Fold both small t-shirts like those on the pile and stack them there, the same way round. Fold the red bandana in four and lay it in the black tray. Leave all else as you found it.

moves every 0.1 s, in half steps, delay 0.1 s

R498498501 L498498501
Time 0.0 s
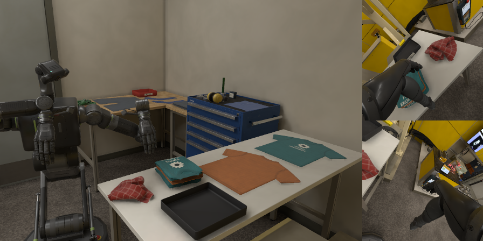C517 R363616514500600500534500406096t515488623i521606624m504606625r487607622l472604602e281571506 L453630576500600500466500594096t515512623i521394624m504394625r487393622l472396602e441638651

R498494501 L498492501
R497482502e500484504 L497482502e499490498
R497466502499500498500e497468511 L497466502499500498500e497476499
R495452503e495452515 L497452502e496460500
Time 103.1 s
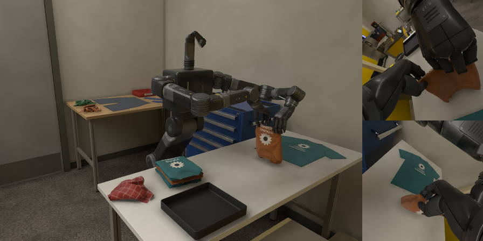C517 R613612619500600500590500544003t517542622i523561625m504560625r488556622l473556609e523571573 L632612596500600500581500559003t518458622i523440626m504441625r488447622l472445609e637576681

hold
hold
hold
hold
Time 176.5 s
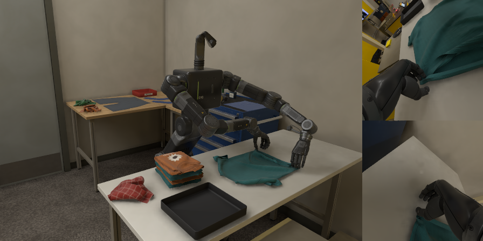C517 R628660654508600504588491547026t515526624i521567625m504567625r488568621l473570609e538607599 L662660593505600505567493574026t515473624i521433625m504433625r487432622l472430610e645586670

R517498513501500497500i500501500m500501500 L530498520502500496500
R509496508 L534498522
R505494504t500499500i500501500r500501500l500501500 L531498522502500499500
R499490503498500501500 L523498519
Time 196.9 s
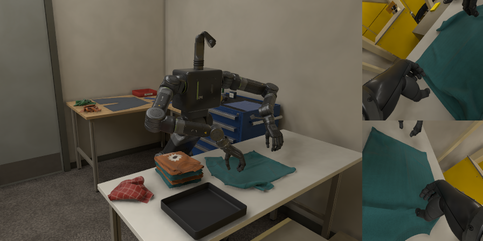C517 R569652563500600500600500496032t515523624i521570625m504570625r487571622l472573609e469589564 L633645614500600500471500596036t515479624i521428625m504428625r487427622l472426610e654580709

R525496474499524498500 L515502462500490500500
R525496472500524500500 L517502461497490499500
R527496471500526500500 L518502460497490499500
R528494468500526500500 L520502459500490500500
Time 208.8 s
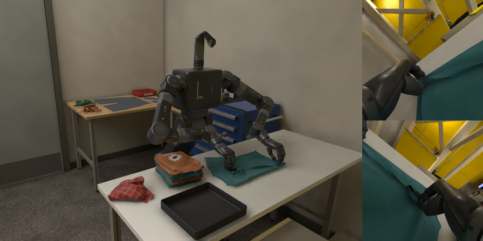C517 R566658575520594472555466424000t515541623i521554626m504553625r487548622l473549609e470611576 L637659599524591467446541574000t517456622i521442625m504442625r487447622l472445610e645601701

Ll500501500
hold
Lm500504499
hold
R502498499 L500498500
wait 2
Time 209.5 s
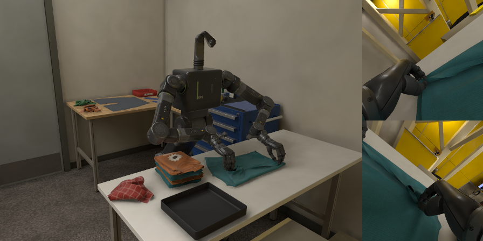C517 R567658575520594472555466424000t515541623i521554626m504553625r487548622l473549609e470611576 L637659599524591467446541574000t516457622i521442625m504443625r487447622l472446610e645601701

hold
R498500501506500503500t502514495 L500498500507500505500t500492497
R497500502511500507500t502510496i500493497m500498499r500502500l499503500 L500498500513500511500t500493498i499508498
R497500502515500510500t501500499i500501499m500503500r500507500l499508500e506486487 L500498500517500513500t500497499i499505498m500502499r500498500l500498500
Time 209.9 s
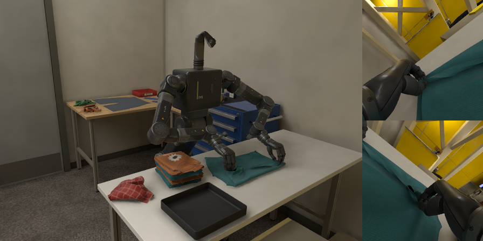C517 R566658575518595476556470423000t515541623i521554626m504553625r487548622l473550609e471610576 L637659599521593471445536575000t516457622i521442625m504443625r487447622l472446610e646600700

R496500505513500511500t500496501i500503500m500504501r500510500l500509500 L499500503519500512500t499504501i500501499m500498500r500495500l500494500
R496500505513500511500t500490501i500509500m500510500r500514501l500511500 L499498503519500512500t499511502i500495500m500494500r500492499l500491500
R497500506515500510500t500493501i500505500m500505500r500506500l500506500 L498498504519500512500t499509502i500497500m500497500r500494500l500494500
R496500505515500510500t500492501i500507500m500507500r500507500l500507500 L496498505517500513500t499511501i500492500m500493500r500492500l501493500e511478482
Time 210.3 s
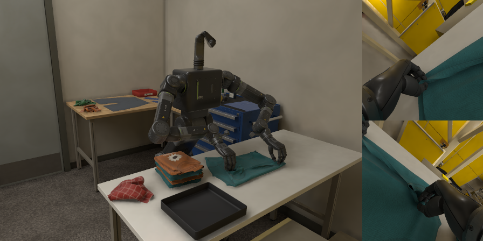C517 R566658576510598485558482420013t515533624i521561625m504561625r487561622l472561609e472608574 L637659600513598483442521579011t515466624i521440625m504439625r487440621l472438610e647596698

R498498504515500510500t500498500i500502500m500502500r500502499l500504500 L495498503517500513500t500504500i500497500m500498500r500496500l500497500
R496498505515500510500t500494500i500506500m500507500r500507500l500508500 L498498504519500512500t500507500i500493500m500494500r500493500l500493500
R496498505515500510500m500505500 L497496502519500512500
R496498505512500509500 L496496505512500509500
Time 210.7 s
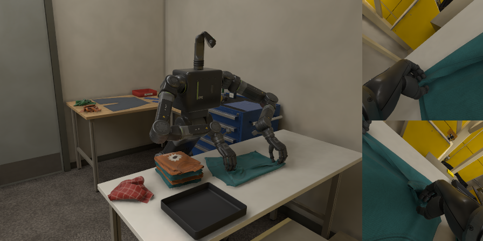C517 R565659577504600496558494419025t515527624i521567625m504567625r487567622l472569609e473607573 L636659601504600496441506581025t515473624i521433625m504433625r487432621l472431610e649593694

R496498505508500507500 L496496505508500507500
R495498507506500506500 L495498507507500505500
R493498508505500504500 L493496508507500505500
R493498511507500505500 L490496510507500505500
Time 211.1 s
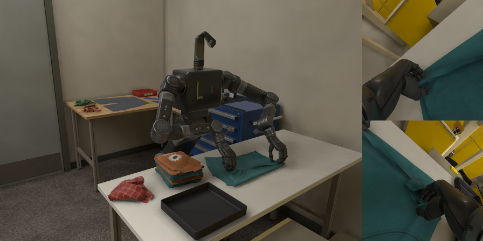C517 R564658579500600500559501419027t515526624i521568625m504568625r487569622l472571609e474607572 L635659602500600501441499581028t515475624i521431625m504432625r487431622l472430610e649592694

R492498514507500505500 L489496513507500505500
R491498517508500507500e504492495 L488498516508500507500
R489498518508500507500 L488498519508500507500
R485498522507500505500 L484498521507500505500
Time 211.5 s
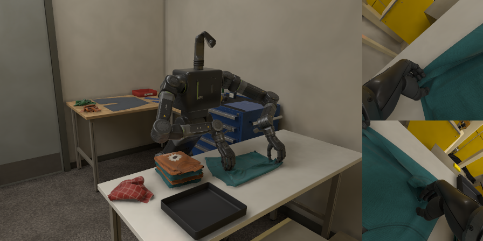C517 R562658582495600506558508419027t515526624i521568625m504568625r487569622l472571609e475606571 L633659605495600507441492580028t515475624i521431625m504432625r487431622l472430610e649590694

R483500526506500503500 L480500525506500503500
R478500531506500503500 L477500532505500504500
R478500531t500499500i500501500 L476500535m500499500
R480500530 L477498532
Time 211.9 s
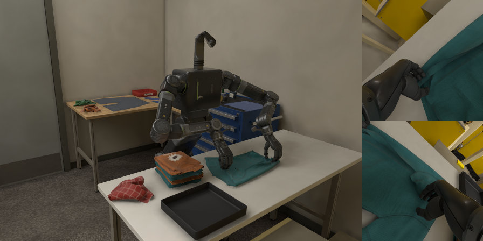C517 R558659587493599511558513420028t515526624i521568625m504568625r487569622l472571609e473607572 L629659611493599510441488580028t515475624i521431625m504432625r487431622l472430610e650590697

R484498525m500501500r500501500l500501500 L480496525t500501500i500499500r500499500l500498500
R486490520497500499500 L484490521499500498500i500499501
R487482517496500498500t500499500i500501500m500501500r500501500l500501500 L485484518496500498500t500502500i500499501m500499500r500498500
R490474515495500496500 L486476515495500496500
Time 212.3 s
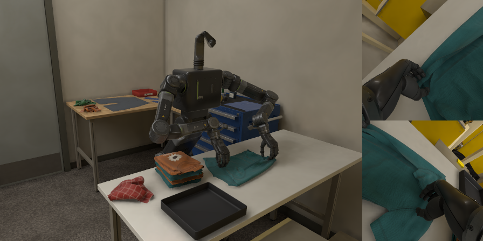C517 R556658591493599510558512420029t514525624i521569625m504569625r487569622l472571609e472607573 L625658615493599509441489580030t515475624i521430626m504431625r487430622l472428610e650591699

R492470514495500496500m500501500r500501500l500501500 L490470515495500496500i500499499m500498500l500499500e506486510
R493466511495500496500 L493466511495500496500r500499500
R494466506495500499500t501499500 L493466508496500498500t500501500i500499500l500499500
R496466505496500498500e506488490 L492468507496500498500
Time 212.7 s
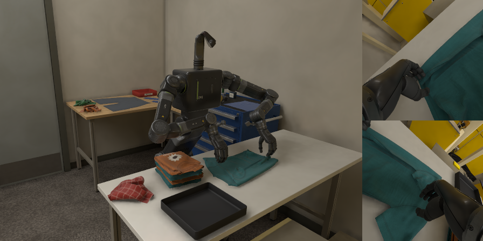C517 R554651594496600506558507419031t515524624i521570625m504570625r487570622l472572609e472607573 L624652617496600505441493581033t515477624i521429625m504429625r487429622l472427610e651588702

R498470504 L496472505
R498482501497500499500 L498482504
R498492501 L498492501
hold
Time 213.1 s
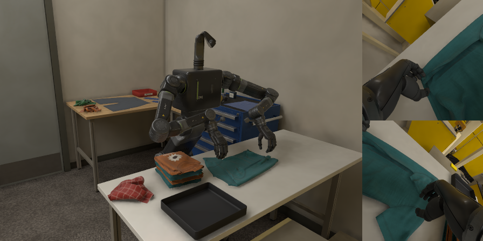C517 R554647594497600504558505419032t515524624i521570625m504570625r487571622l472572609e473606572 L623648618497600504441495581033t514477624i521429626m504429625r487429622l472427610e652587703

hold
hold
B496498500
B484494500
B469489501
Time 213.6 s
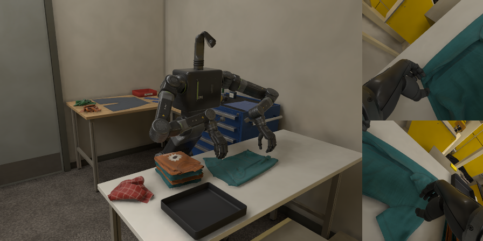C517 R554647594497600504558505419032t515523624i521570625m504570625r487571622l472572609e471606573 L623648618497600505441494581033t514477624i521429626m504429625r487429622l472427610e649587704

B457484501
B452481501
L495496503499500498500 B455483501
B466487501
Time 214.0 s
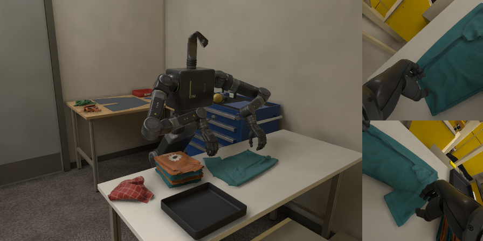C517 R537647606497600504559505419032t515523624i521570625m504570625r487571622l472572609e454606584 L606647630497600504441495581033t514477624i521429626m504429625r487428622l472427610e633587716

B482493501
hold
L509504492
hold
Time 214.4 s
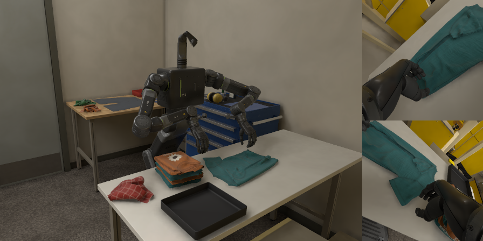C517 R531647609497600504559505419032t515523624i521570625m504570625r487571622l472572609e451606586 L600648633497600504441495580033t514477624i521429626m504429625r487428622l472427610e629587718

hold
hold
hold
hold
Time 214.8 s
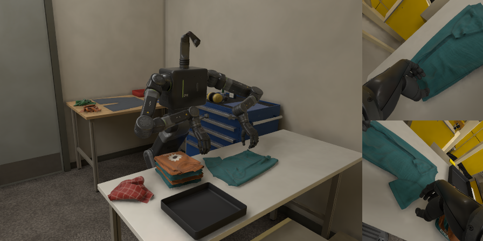C517 R532647609497600504559505419032t515523624i521570625m504570625r487571622l472572609e451606586 L601648633497600504441495580033t514477624i521429626m504429625r487429622l472427610e629587718

hold
hold
hold
R503502505 L501502506
